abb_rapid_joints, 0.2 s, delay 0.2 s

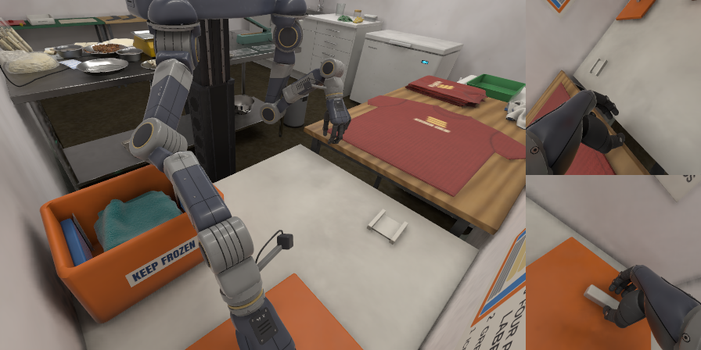R joints 36 65 -57 32 54 -48 -6, 703 -407 61, 0 0 -100, 100 -7 0, 31, tips 15 26 124, 21 71 125, 4 73 125, -13 72 122, -27 74 109. L joints 45 -3 -25 133 21 -106 -34, 332 221 112, -9 4 -100, -92 39 10, 35, tips 15 -21 125, 24 -72 125, 6 -72 125, -10 -41 66, -21 -39 59. Torso joints 597. Base. Camera 799 -543 597, -57 54 -62, 66 75 5
T_ROB_R: MoveAbsJ [35.9,65.4,-57.1,32.4,53.9,-47.9,-6.4], vmax, fine, tool0;
T_ROB_R: g_MoveTo 31.5;
T_ROB_R: Set_thumb [15.5,25.5,123.5];
T_ROB_R: Set_index [20.9,70.8,125.1];
T_ROB_R: Set_middle [4.0,73.2,124.8];
T_ROB_R: Set_ring [-12.6,71.9,121.6];
T_ROB_R: Set_little [-27.3,74.0,108.9];
T_ROB_L: MoveAbsJ [45.3,-2.7,-24.6,133.3,21.2,-106.1,-33.6], vmax, fine, tool0;
T_ROB_L: g_MoveTo 35.3;
T_ROB_L: Set_thumb [15.3,-21.4,124.5];
T_ROB_L: Set_index [23.8,-71.6,125.1];
T_ROB_L: Set_middle [6.2,-71.7,125.0];
T_ROB_L: Set_ring [-9.8,-40.6,66.0];
T_ROB_L: Set_little [-20.8,-39.3,59.5];
Set_torso [596.7];
Set_base [0.0,0.0,0.0];

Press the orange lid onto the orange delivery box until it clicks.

T_ROB_R: MoveAbsJ [34.5,64.4,-56.4,29.3,54.4,-45.3,-8.4], vmax, fine, tool0;
T_ROB_R: g_MoveTo 33.4;
T_ROB_R: Set_thumb [15.0,21.8,124.9];
T_ROB_R: Set_index [21.1,70.8,125.7];
T_ROB_R: Set_middle [3.9,71.7,124.6];
T_ROB_R: Set_ring [-12.7,72.3,121.6];
T_ROB_R: Set_little [-27.2,73.8,108.9];
T_ROB_L: g_MoveTo 35.4;
T_ROB_L: Set_thumb [15.4,-21.4,124.6];
T_ROB_L: Set_index [23.7,-72.0,125.2];
T_ROB_L: Set_middle [6.1,-71.9,125.4];
T_ROB_L: Set_ring [-9.9,-40.9,66.0];
T_ROB_L: Set_little [-21.3,-39.3,59.6];
Set_base [0.1,0.1,0.0];
